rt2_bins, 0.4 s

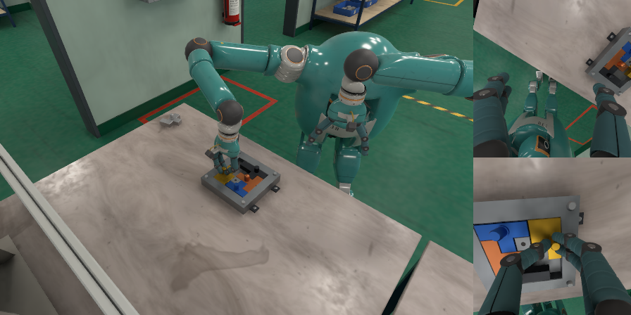R 425 -401 53, -2 -10 -99, -52 -85 9, 2, tips 0 -10 145, 12 8 146, -12 11 147. L 433 -75 220, 0 0 -100, 0 -100 0, 126, tips 0 75 145, 12 -74 147, -12 -74 147. Base. Camera 1102 -222 763, -71 -15 -68, -20 98 -1

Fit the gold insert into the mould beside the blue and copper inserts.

0 126 127 141 128 128 128 218 128 119 129 128 138 128 128 137 129 128 128 128 128 128 128 0 128 128 128 128 128 128 128 128 128 128 128 128
